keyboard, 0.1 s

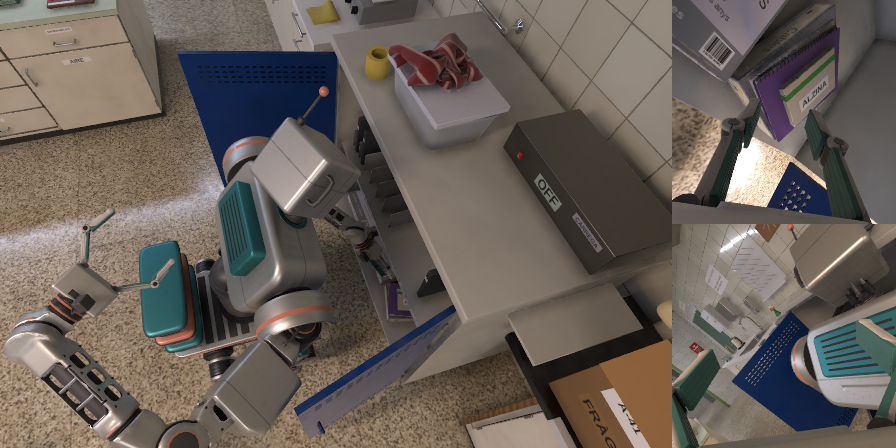R -386 752 420, 56 -3 83, 71 54 -46, 144. L 270 1631 733, 57 71 -42, 56 -70 -43, 53. Camera 1792, 2 86 52, 100 -3 0

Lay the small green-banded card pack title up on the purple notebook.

L> a16 r12 w12
